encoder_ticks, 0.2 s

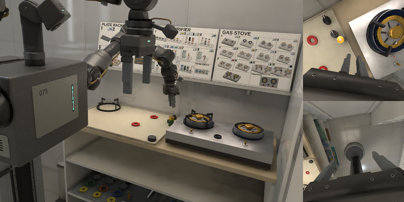R joints 164 -1 -141 92 -32 72 -172, 450 -76 479, 0 0 -100, 0 -100 0, 110. L joints -3 118 -29 95 -49 17 -35, 344 722 170, 13 13 -98, 72 -69 0, 19. Torso joints 722. Base. Camera 688 -652 631, -31 90 -30, 94 34 5
3912,2038,447,3100,1687,2865,89,110,2018,3390,1717,3134,1493,2236,1649,19,722,0,0,2048

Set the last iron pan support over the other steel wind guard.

3912,2038,447,3100,1687,2864,90,110,2157,3395,1535,3154,1528,2226,1625,19,722,0,0,2048
